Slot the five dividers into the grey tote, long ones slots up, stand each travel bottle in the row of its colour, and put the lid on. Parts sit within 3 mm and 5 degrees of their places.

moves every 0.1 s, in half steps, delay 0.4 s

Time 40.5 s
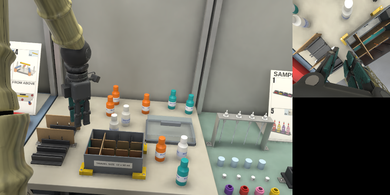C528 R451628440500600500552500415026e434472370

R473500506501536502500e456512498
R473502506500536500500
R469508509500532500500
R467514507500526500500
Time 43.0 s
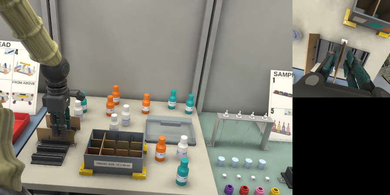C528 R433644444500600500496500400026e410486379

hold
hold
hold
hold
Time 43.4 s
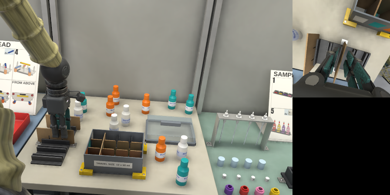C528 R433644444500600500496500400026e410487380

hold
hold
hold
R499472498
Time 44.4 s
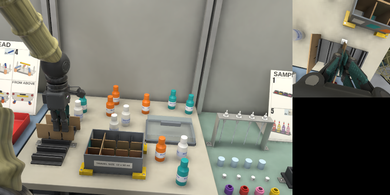C528 R434640445500600499496499400002e410484376

R543486492498466501500
R546502493500464500500
R545500491500464500500
R545498491499464498500
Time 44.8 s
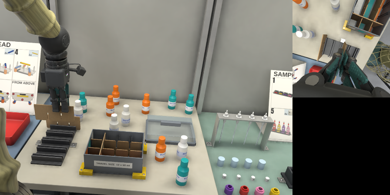C528 R436618444500600500503500400002e410474363

R545500491499464498500
R543502492500464500500
R545500491500464500500
R545498491500464500500
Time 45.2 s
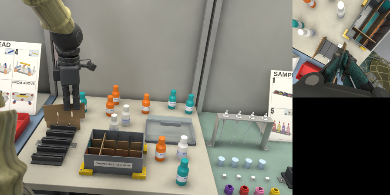C528 R444617443499600500526500403002e424470363

R543498492500464500500
R545500491499464498500
R545500491499464498500
R545500491500464500500
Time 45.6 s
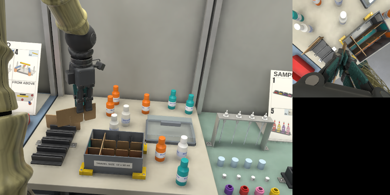C528 R456616441500600500555500416002e438467364

R545500491500464500500
R545500491500466500500
R543500492500466500500
R543498492500464500500
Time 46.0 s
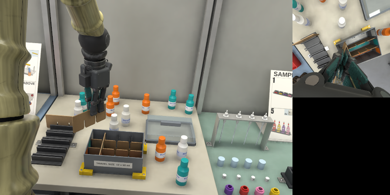C528 R466616439500600499576500435002e451466363

R545498491499464498500
R545500491499464498500
R543502492500464500500
R543506492500468500500
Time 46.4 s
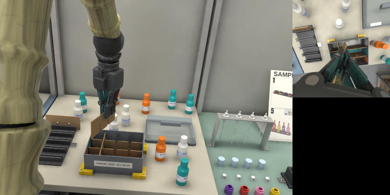C528 R476616437499600499591501458002e465466361

R541514492502474499500
R531524493500484500500
R520530496
R510524499
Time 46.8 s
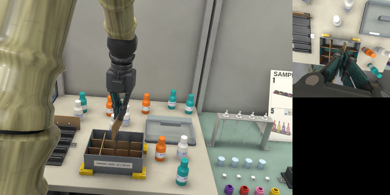C528 R486617435499600499599500485002e479466358

R502516499
R499506498
R499500498502500499500
hold
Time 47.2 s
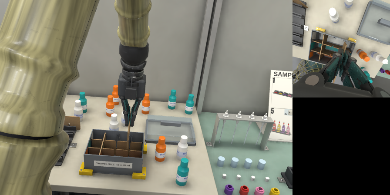C528 R494621434499600499600501498002e487469359

hold
hold
hold
hold
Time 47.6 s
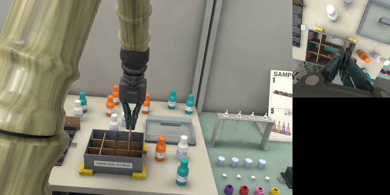C528 R494624434499600500600501498002e487470361

R498512501
R498524501
R500532500
R500536500
R499538498
R498544499
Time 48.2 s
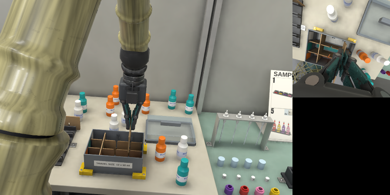C528 R494625434499600500600501498002e487470362

R498550501
R500552500
R500542500
R499528498
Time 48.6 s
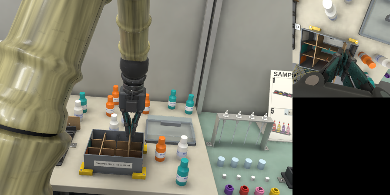C528 R494633434499600500600501498002e488474368

R498512499
hold
hold
hold
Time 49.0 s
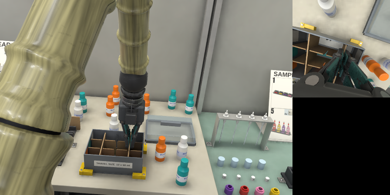C528 R494644434499600500600501498002e489480376

R500500500499500498512
hold
hold
hold
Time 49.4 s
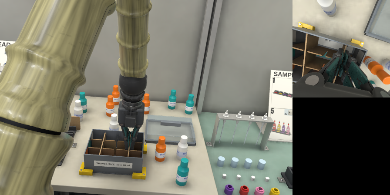C528 R494645434499600500600501498002e489481377

hold
hold
hold
R499470498
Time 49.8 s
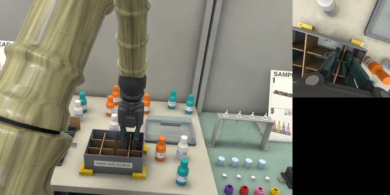C528 R494645434500600500600500498018e488481377

R498440499500502500500
R490420503500508500500
R479420508500516500508e482462451
R468450518500524500500e467478478
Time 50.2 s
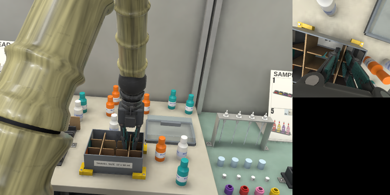C528 R494645434500600500600500498018e487481377

R459484524498532501500e449494510
R456500527498536501500e443502525
R455502525500536500500
R454500521501536502500
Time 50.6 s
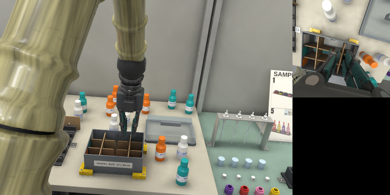C528 R492630435500600500600500491019e485473367

R454498521501536502500
R455498525500536500500
R455500525500538500500
R455498523502538499500
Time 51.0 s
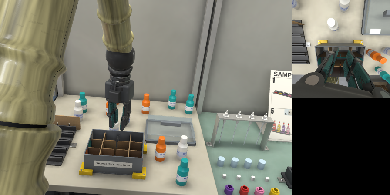C528 R483628440500600499594500466026e472472370

R455498523502536499500
R455498523500536500500
R455500523501536502500
R455500525501536502500
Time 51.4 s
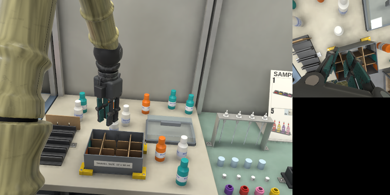C528 R473628446500600499580500440026e459474375

R457500523500536500500
R455498525500536500500
R455498525500536500500
R455500523502536499500
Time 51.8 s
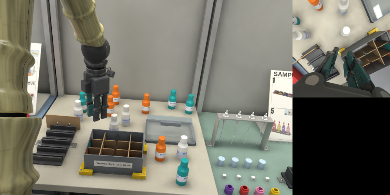C528 R463628451500600500560500420026e445476377

R455500523502536501500
R455498523501536502500
R457500525500534500500
R455508525500530500500
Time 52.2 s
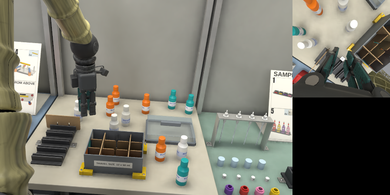C528 R453628457500600499536499407026e431480380

R455514523500526500500
R464522519500516500500
R473526514
R486522508
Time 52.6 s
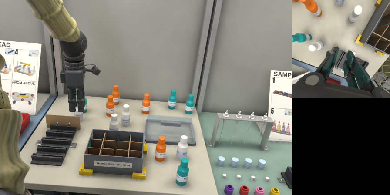C528 R444628461500600500512500401026e418484381

R497514503
R499506498
hold
hold
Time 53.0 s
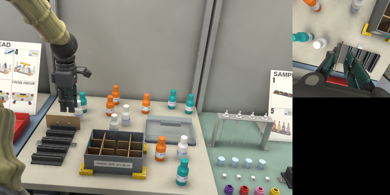C528 R435633466500600499496499400026e410490384

hold
R500500500
hold
hold
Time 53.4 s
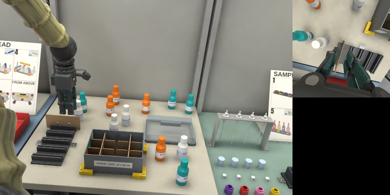C528 R434635467500600499496499400026e410491385

R500514500
R500530500
R498538501
R498536501502498501500
R500526500
R500516500
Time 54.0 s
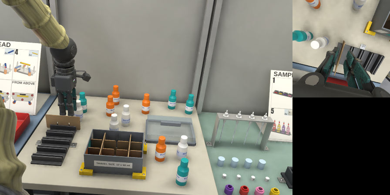C528 R434637467500600499496499400026e411492386

R500508500
hold
R499500498
R499500498500500500474
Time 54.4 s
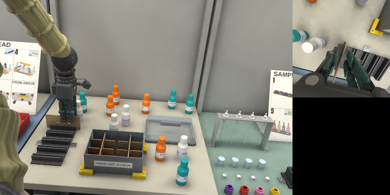C528 R434644467499600500497500400026e412495390

hold
hold
hold
hold
